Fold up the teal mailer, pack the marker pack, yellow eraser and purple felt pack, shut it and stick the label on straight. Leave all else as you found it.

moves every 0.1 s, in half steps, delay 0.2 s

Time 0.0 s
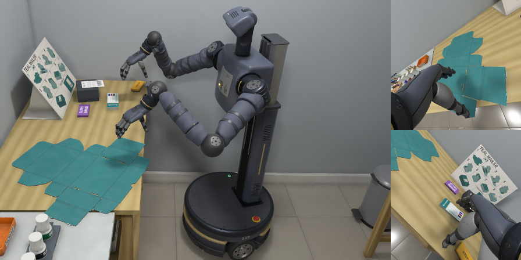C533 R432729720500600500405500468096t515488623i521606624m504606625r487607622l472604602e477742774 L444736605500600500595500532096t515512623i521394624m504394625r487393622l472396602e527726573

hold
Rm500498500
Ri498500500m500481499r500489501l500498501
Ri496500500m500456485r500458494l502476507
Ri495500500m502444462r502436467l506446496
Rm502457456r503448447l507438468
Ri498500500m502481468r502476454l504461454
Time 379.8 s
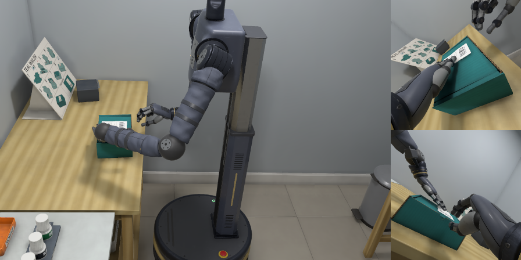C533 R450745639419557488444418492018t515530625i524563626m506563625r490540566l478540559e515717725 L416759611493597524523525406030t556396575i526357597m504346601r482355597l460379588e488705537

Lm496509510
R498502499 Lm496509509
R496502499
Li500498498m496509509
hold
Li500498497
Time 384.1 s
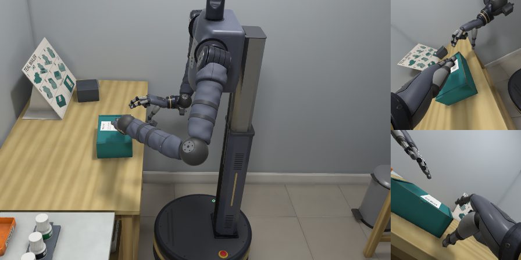C533 R445745662426565481437424485096t515489623i523603625m507606625r490540566l478540559e509701748 L440741596494597522525523406029t556396575i527356597m505348604r482355597l461380588e508691513

R451466566485476483500 L500468447
R451470554485476483500 L500482468500500500500
R453474548487476484500 L499492487
R462478542488480485500 L499498497
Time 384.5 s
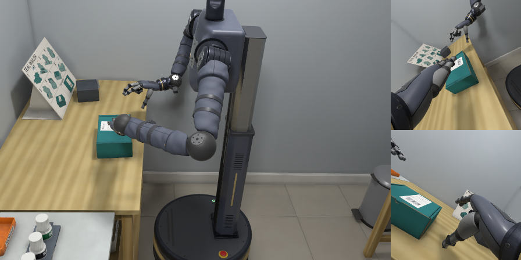C533 R436737677440572464430432480096t515488623i524606624m506606625r490540566l478540559e502678765 L440731581494597522525523406030t556396575i527356597m505347602r482355597l461380588e512680506

R470484533491486489500
R481492521493492493500
hold
R499498502
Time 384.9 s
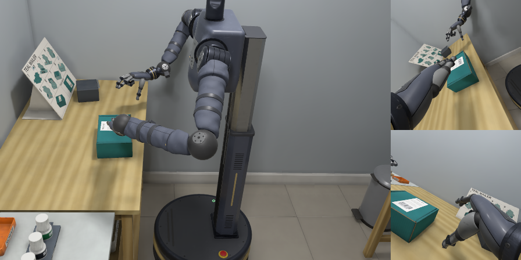C533 R428732686454574450426438475096t515488623i524606624m506606625r490540566l478540559e499663770 L439730579494597522525523406030t556396575i527356597m505347602r482355597l461380588e513679505

hold
hold
hold
hold
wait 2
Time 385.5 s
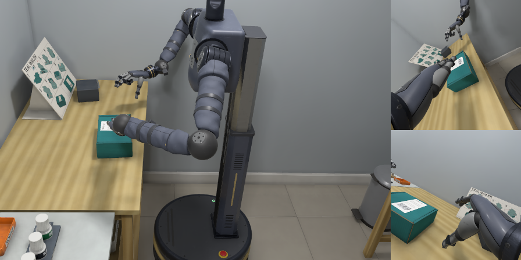C533 R427732687456574449426438475096t515488623i524606624m506606625r490540566l478540559e499662770 L439730579494597522525523406030t556396575i527356597m505347602r482355597l461380588e513679505

hold
R504498498
hold
hold
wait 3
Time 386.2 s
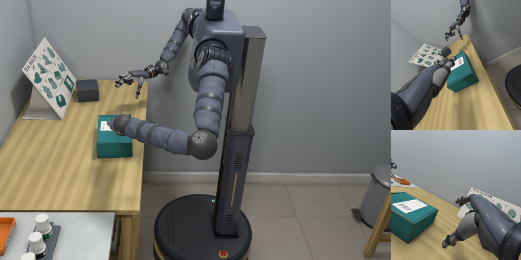C533 R428732686456574449426438475096t515488623i524606624m506606625r490540566l478540559e499662770 L439730579494597522525523406030t556396575i527356597m505347602r482355597l461380588e513679505

hold
hold
hold
hold
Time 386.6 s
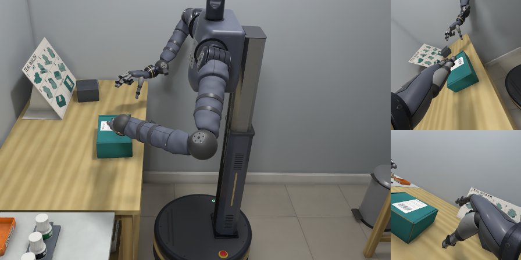C533 R428732687456574449426438475096t515488623i524606624m506606625r490540566l478540559e499662770 L439730579494597522525523406030t556396575i527356597m505347602r482355597l461380588e513679505

hold
hold
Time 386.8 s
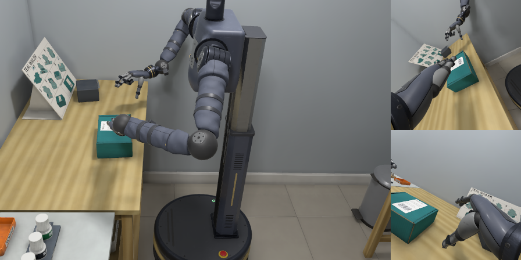C533 R428732687456574449426438475096t515488623i524606624m506606625r490540566l478540559e499662770 L439730579494597522525523406030t556396575i527356597m505347602r482355597l461380588e513679505

hold
hold
hold
hold
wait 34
done
